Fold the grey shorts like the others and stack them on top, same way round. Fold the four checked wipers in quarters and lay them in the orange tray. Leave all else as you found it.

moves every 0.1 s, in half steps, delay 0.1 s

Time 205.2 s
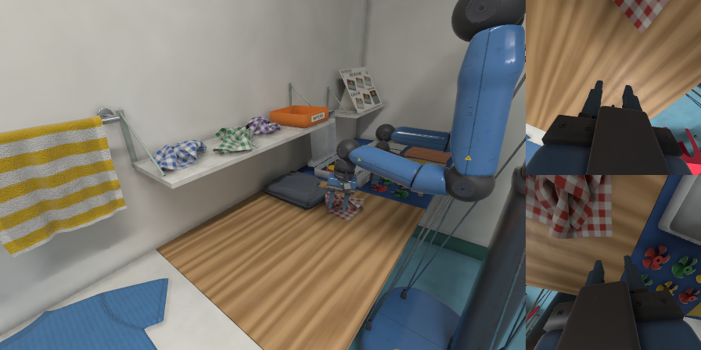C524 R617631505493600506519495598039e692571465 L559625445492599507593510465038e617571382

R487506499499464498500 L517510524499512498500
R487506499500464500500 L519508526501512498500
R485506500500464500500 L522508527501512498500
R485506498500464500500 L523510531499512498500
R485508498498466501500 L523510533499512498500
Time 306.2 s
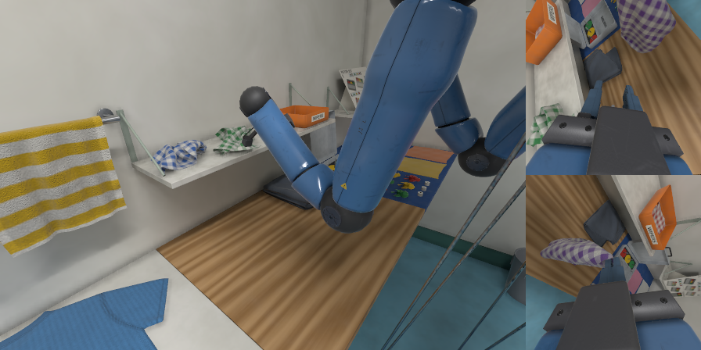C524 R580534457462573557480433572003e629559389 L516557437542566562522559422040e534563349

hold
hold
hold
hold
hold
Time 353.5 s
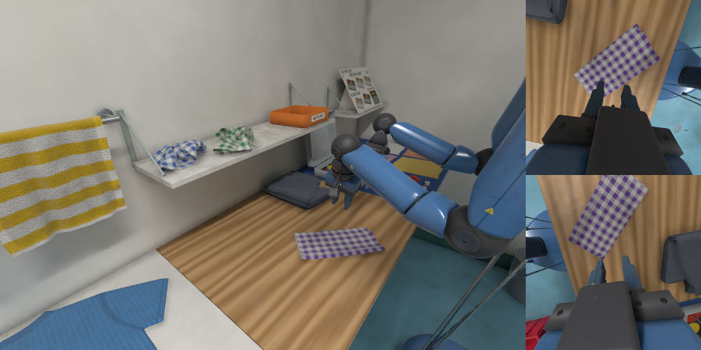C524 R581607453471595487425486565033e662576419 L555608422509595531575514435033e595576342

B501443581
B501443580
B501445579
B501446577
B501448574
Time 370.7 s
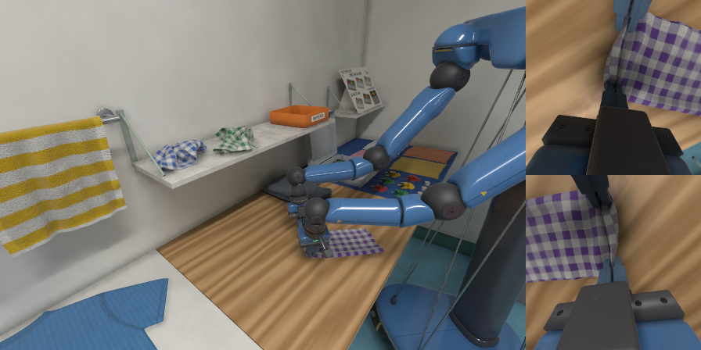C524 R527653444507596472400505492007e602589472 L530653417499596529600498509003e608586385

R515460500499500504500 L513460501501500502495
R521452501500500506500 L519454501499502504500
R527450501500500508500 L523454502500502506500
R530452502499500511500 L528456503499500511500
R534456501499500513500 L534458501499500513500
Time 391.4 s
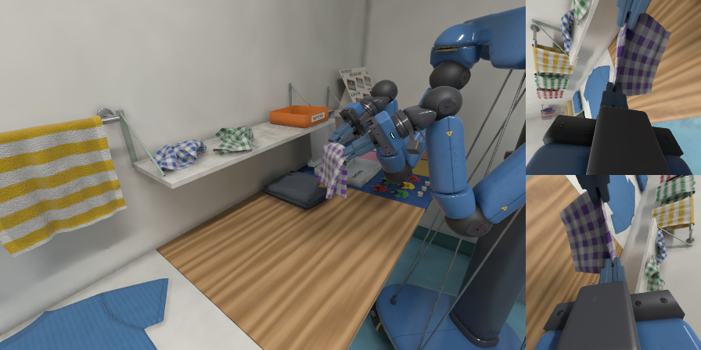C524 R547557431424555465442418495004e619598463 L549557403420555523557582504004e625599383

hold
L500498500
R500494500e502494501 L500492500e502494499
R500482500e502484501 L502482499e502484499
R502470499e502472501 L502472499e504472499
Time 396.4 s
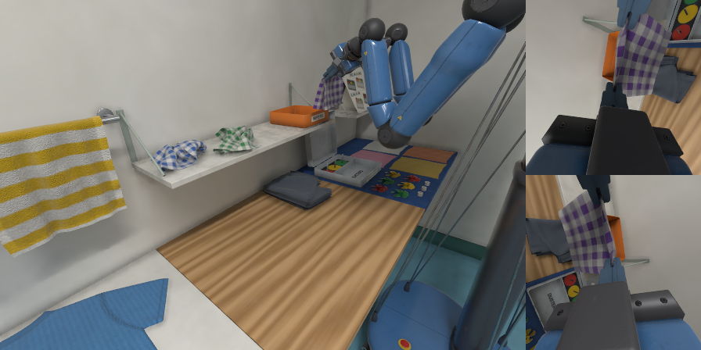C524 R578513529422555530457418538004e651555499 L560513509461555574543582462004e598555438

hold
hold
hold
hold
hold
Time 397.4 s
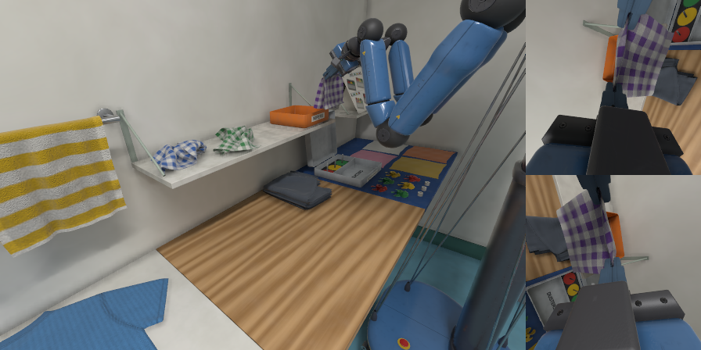C524 R578513531423555531457418539004e652554500 L559513511462555574543582461004e597554440

R467498532 L467500532
R460498538 L460498538
R457500541498500501500 L459498538
R457498539 L459498538499500498500
R459498538500500500500 L457498539
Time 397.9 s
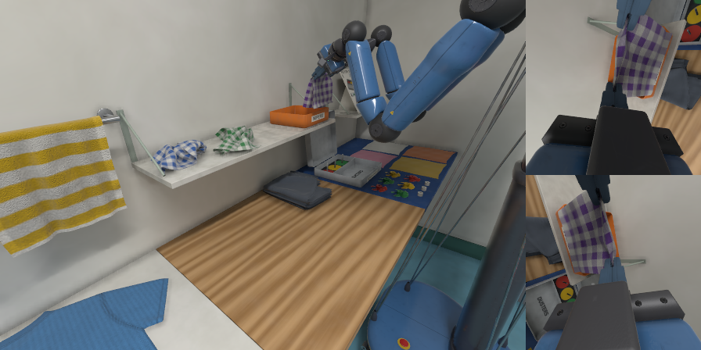C524 R567513541423556531457419539004e648551504 L549513520462555574543581461004e593551444

R459498540 L457498539
R459498540500500500500 L459498538
R459498538 L459500538498500501500
R457500541 L457500541
R457500541 L457500541501500502500
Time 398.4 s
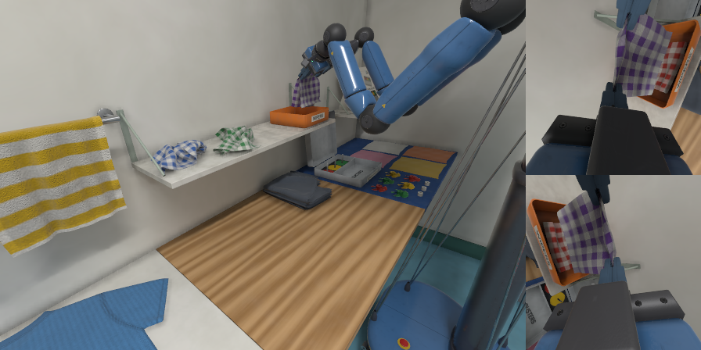C524 R555513552423556530457419539004e642545510 L537513532463557574544581460004e586545449

R457502539 L459502538
R459502538 L459502538
R459504538 L457502539502500501500
R459504540501500502500 L457504539
R459506540 L459508538
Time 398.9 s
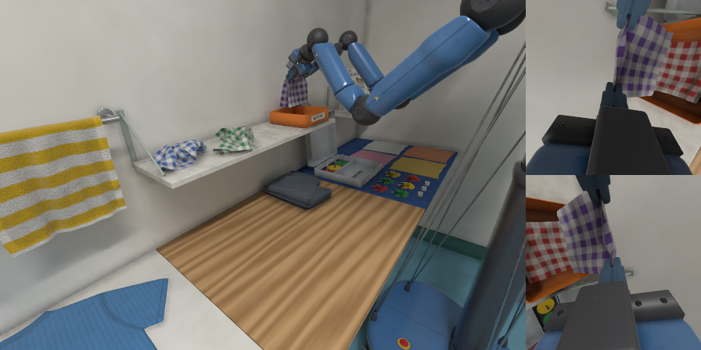C524 R543514563423556530457419539004e637538515 L524514543462556574543581461004e581538454

R459510538502500501500 L459510538
R458516536 L460514538501500502500
R462522535 L462520535
R469530529501500504500 L467532530503500503500
R475542523 L475544521
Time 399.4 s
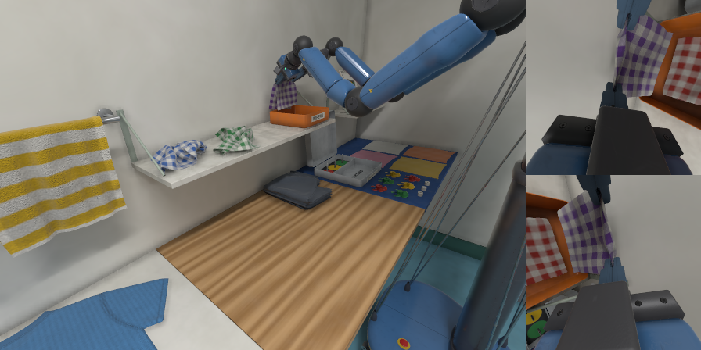C524 R531519574422555531457418538004e632532520 L513518554462555574542582461004e576532458

R487552514 L487552512
R499554502 L498554501
R513548488499500496500 L513548488497500497500
R526538474496500493500 L527536476494500493500
R538524465494500493500 L538526465492500492500
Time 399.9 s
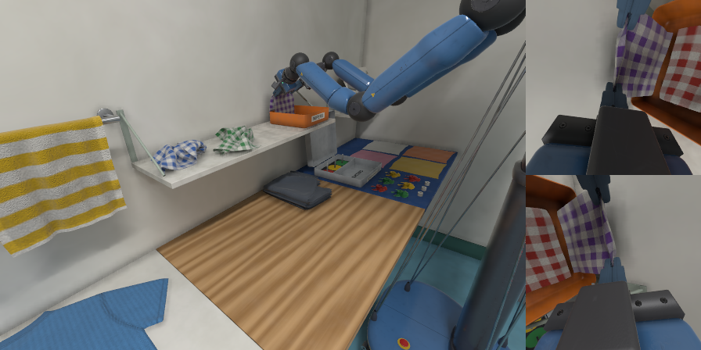C524 R530532575423556530457419539004e635535518 L512532554462556574543581461004e578535455

R545514459492500492500 L545516459492500492500
R545514459491500490500 L547512458491500490500
R545518459489500489500 L545516459489500489500
R543522459486500487500 L543524461486500487500
R541528462485500483500 L542530464486500485500
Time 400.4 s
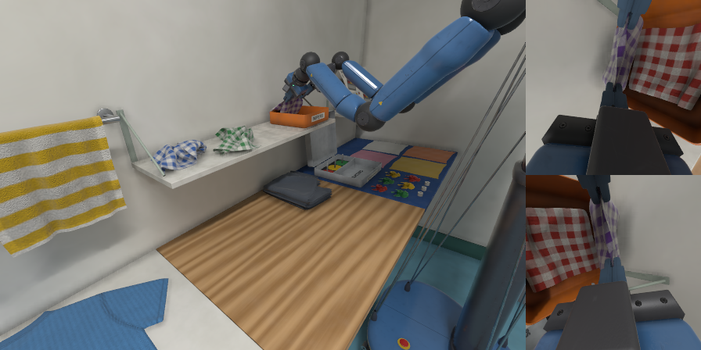C524 R542538563428565525450427546004e641542514 L524538543468565569551573454004e583542450

R538536465485500481500 L538536465483500482500
R533538468482500480500 L533538468482500480500
R526540474480500479500 L528540474480502479500
R521538480480500479500 L521538480480502479500
R517538485479500477500 L517536485480500479500
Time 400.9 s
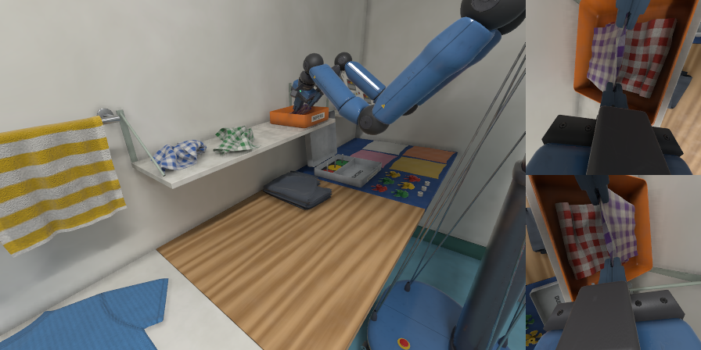C524 R552548555442580513438446557004e643545512 L533548535481580556562554443004e585545448

R513536488480500479500 L513536488480500479500
R508530492483500482500 L508530492483500482500
R507524494486500485500 L507524494486500485500
R505514497491500490500 L505516497491500490500
R503508497496500493500 L501508498494500493500
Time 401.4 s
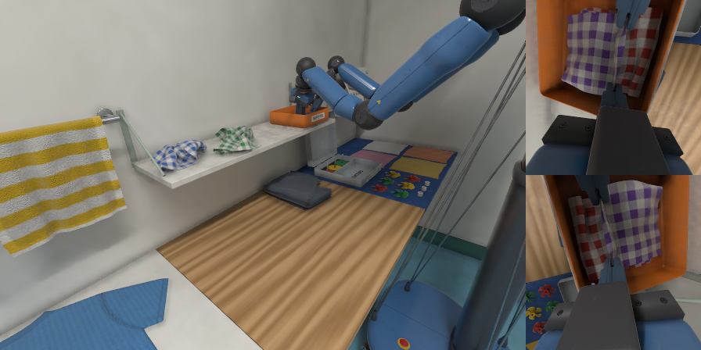C524 R554557553457590499430467564004e640541515 L536557532496590543570533436004e582541451

hold
hold
hold
R499498502500500500518 L500498500500500500518
L499498502
hold
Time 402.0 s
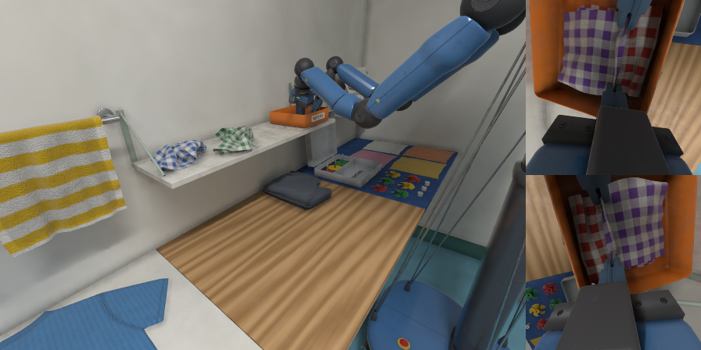C524 R554557552459591498430469564004e639540515 L536557532498591541570531436004e581540452

hold
R500498500
hold
R500496500 L500496500
R500490500 L500490500
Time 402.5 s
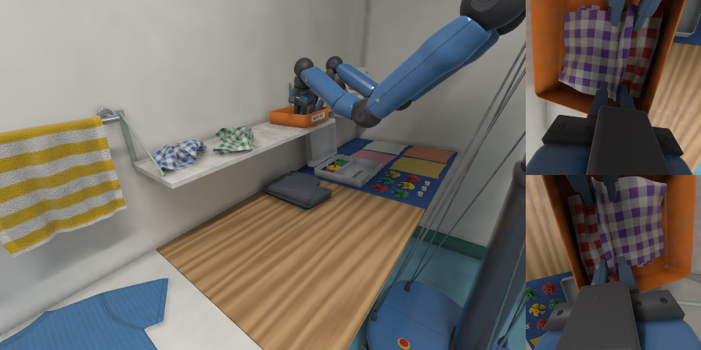C524 R554557553459591498430469564022e639540515 L536557532498591541570531436022e581540452

R500482500 L499482498
R500476500498500501503 L499476498499500498503
R502468501498500499500 L499468498
R503462503 L498462499
R499458504503500503500 L496458501503500503500
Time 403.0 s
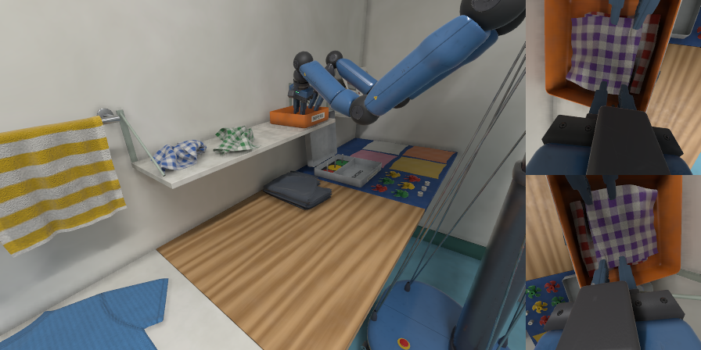C524 R554551553459591498429470564022e637538517 L536551532499591541571530436025e579538454

R498458507506500509503 L494458502506500509500
R500464506508500508500 L494464500506500509500
R500472506508500506500 L494472500506500507500
R499480504505500505500 L494480502505500505500
R499488502503500503500 L496488501503500503500
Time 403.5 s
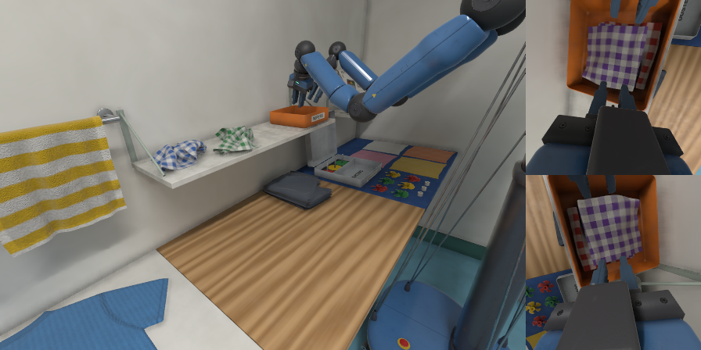C524 R554541555454589503431462562025e636536518 L534541533493589546569538438025e578536455

hold
hold
hold
hold
B496500500
B485500501
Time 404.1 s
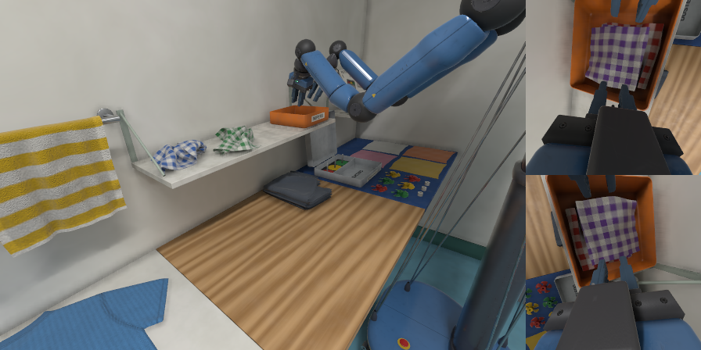C524 R554540555453588504432461562025e636536518 L533540533492588546568539438025e578536455

B475500501
L508492492 B474500501
L511488489502500501500 B485500500
hold
hold
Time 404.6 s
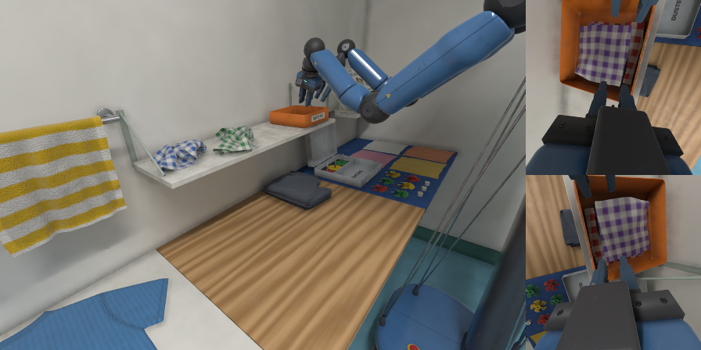C524 R562539547453588504432461562025e643536511 L542539524492588547568539438025e585536448

hold
hold
hold
hold
hold
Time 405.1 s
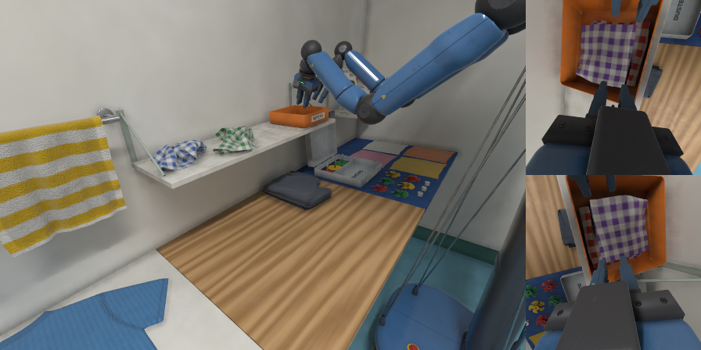C524 R559542550453588503431462562025e642536512 L538542528493588546568538438025e585536448

hold
hold
R490506509498500499500 L492506508498500499500
R488508509497500495497 L491508513497500495497
R488506508494500491500 L492508515494500491500
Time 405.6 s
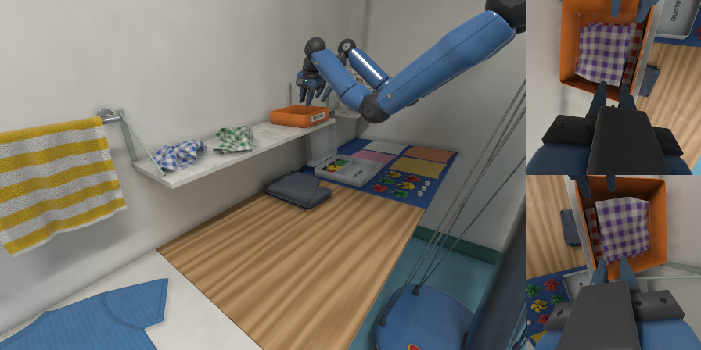C524 R561540548453588503432461562025e642535512 L541540526492588546568539438025e585535448

R489508505489500490500 L493508512491500490500
R488512508486500487497 L493510514486500487500
R484518510485500483494 L493518519483500484494
R481524513482500480500 L489524520482500480500
R481530513480500480500 L486530518482500480500
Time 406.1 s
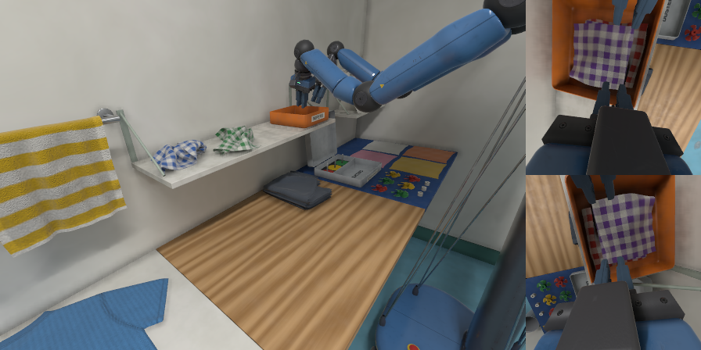C524 R556544551464593493428477565016e637526516 L538544531503593536572523434016e580526454

R485534512483500482500 L485534514483500482500
R488538509485500483500 L488538509485500483500
R495536505488500487500 L495538503488500487500
R501536502491500488500 L500536500491500488500
R504532499 L502530499494500493500
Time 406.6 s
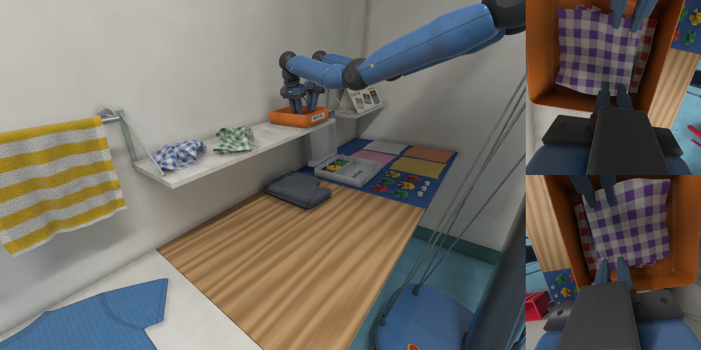C524 R552554554480596478426500567016e630509522 L534554534520596522574500433016e573509460

R502524499 L501524498
R502518499 L502520499
R500510500 L500512500
R500506500
hold
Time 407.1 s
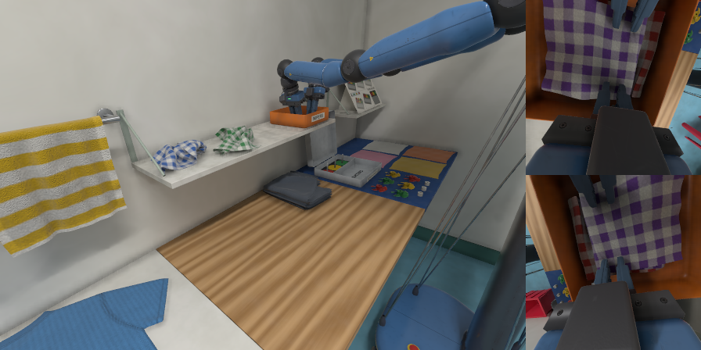C524 R553560554483596476426504567016e629505523 L535560534523595519574496433016e572504461

hold
hold
hold
R503500497 L503500497
R507502494 L507502494
R506504492 L507502494
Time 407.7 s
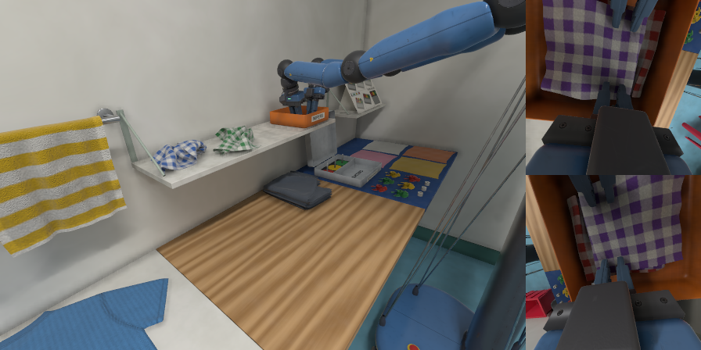C524 R553560554483596476426504567016e629506523 L535560534523596519574496433016e572505461

R505504495 L505500497
R503506497 L503502497
R502506499 L500502500
R500506500 L500504500
hold
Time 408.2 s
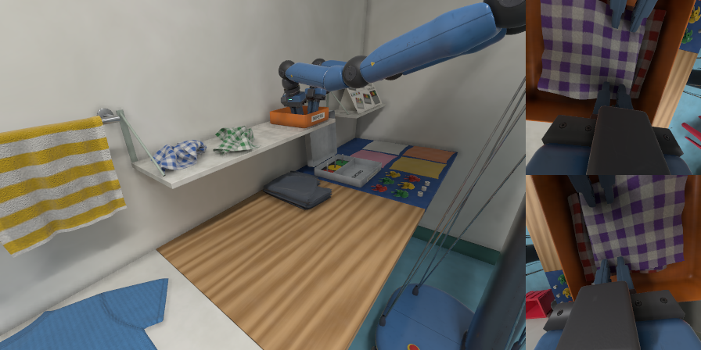C524 R554561553483596476426503567016e630509522 L536561533523596519574496433016e573508460

R502506499498500499507 L500502500500500500507
hold
L498502501
hold
L501502502
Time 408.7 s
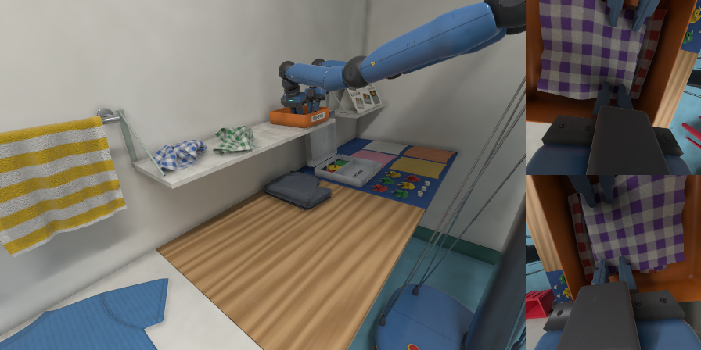C524 R554561553483596476426504567022e630508522 L536562533523595519574496433016e573509460

R499506498500500500500
R501506498500500500508 L502502499500500500508
R505506497 L503504497
R505506497500500500508 L505504497500500500507
R505508495 L505504497
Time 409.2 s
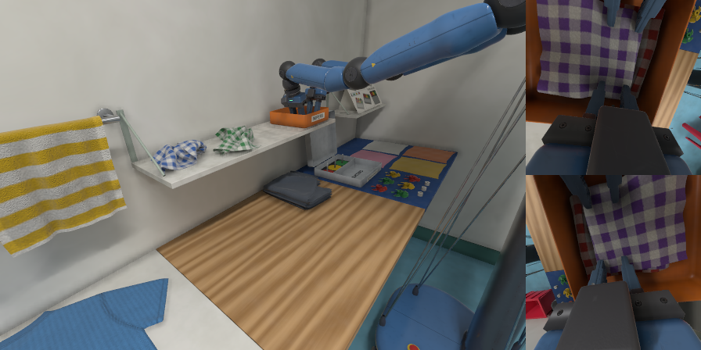C524 R554561553483596476426503567030e630510522 L536562533522596519574496433030e574510460

R505506495499500498507 L505504495500500500507
R507506494 L507504494
R507508494 L505504497
R507506494 L505504497
R507506494 L505504497
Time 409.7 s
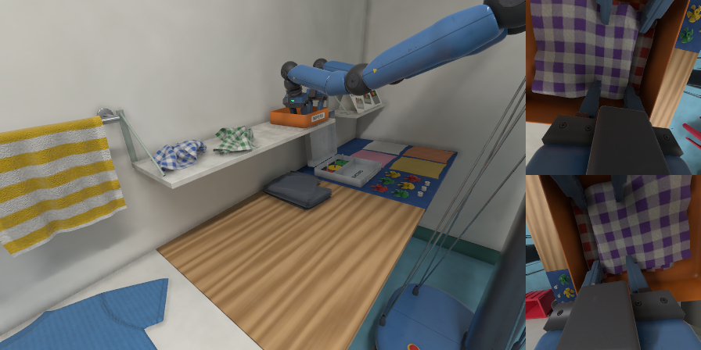C524 R555561551483596477426503567044e631514521 L538562531522596520574497433044e575514458

L505504497
hold
hold
L500504500
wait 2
R500506500498500499490 L498506501498500499490
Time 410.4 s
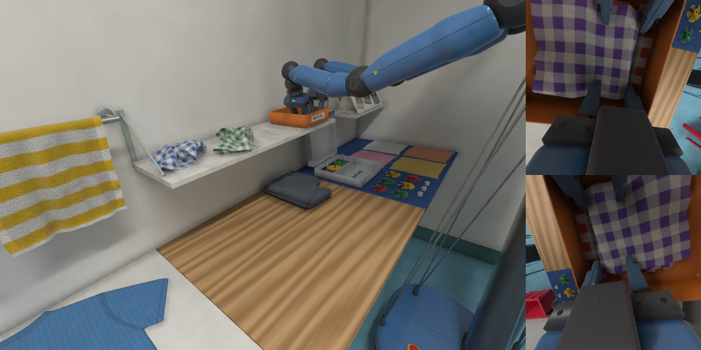C524 R556561551483596477426503567044e632516520 L538562531522596520574497433044e576516458

R498506501498500499490 L497506503498500499490
R495508503498500499490 L495506505499500498490
R493506504 L493506506
R493506506 L493506506499500498490
R493508506500500500490 L493506506498500501490
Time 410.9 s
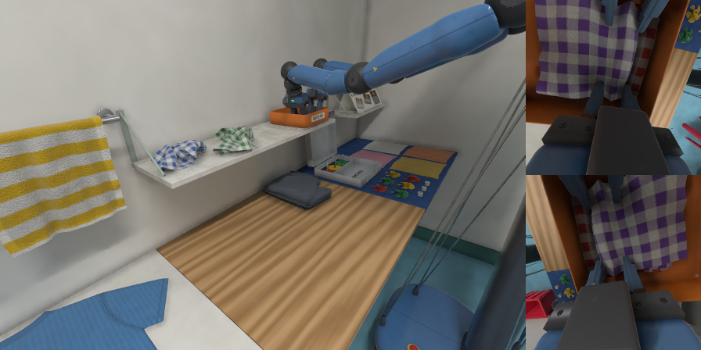C524 R555561551483596476426504567034e631513521 L537562532522595520574497433031e575513459

R493506506500500500490 L495506505498500501490
R495506503499500498490 L495506505499500498490
R495506505499500498490 L495504505499500498490
R495504505500500500492 L493504506
R493504506500500500493 L493504506500500500495
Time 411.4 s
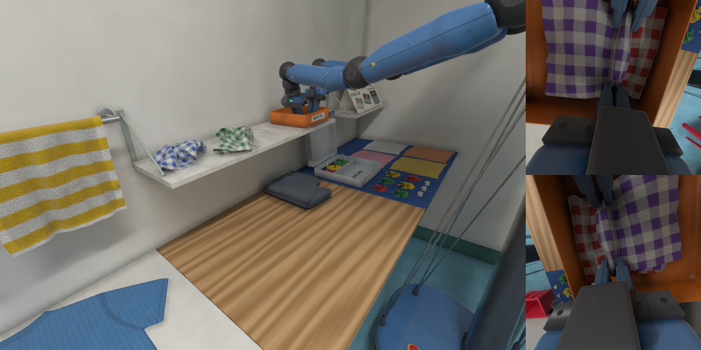C524 R554561553483596476426503567011e630509522 L536562533523595519574496433009e573509460

R493506506498500499495 L493506506500500500495
R495506505498500499495 L493506504
R497506505500502500495
R499506502
hold
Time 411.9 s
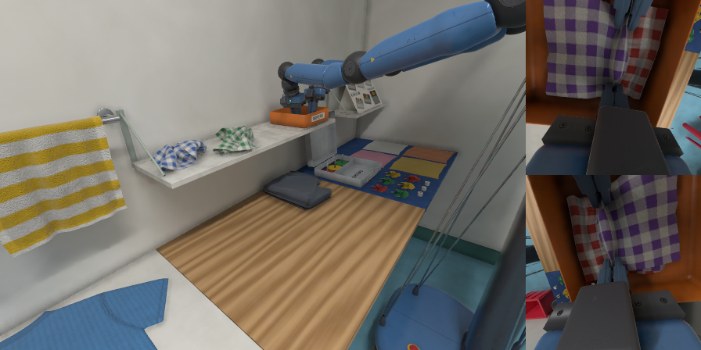C524 R553561554483595476426504567008e629506523 L535562534523595519574496432006e572505461

hold
R499508502
L498506501
hold
hold
R501506502500500500500 L498504501
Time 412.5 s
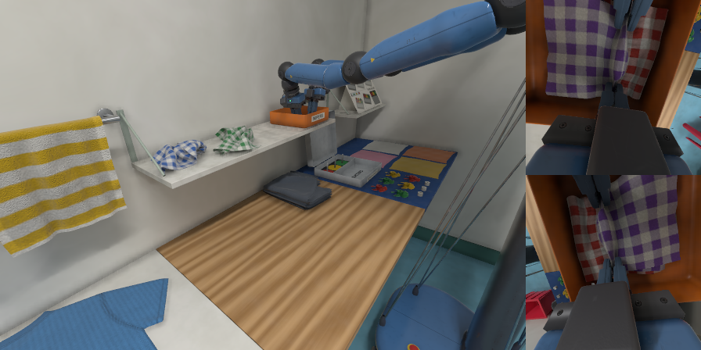C524 R553561554483596476426504567008e629506523 L535562534523595520574496432006e572506461

R501502502502500501500 L498500501501498502500
R499496502503500503500 L497494503503498503500
R499490502503500505500 L497486503503500505500
R499482502506500507500 L498476501506500509500
R500474500508500508500 L500470500509500510500
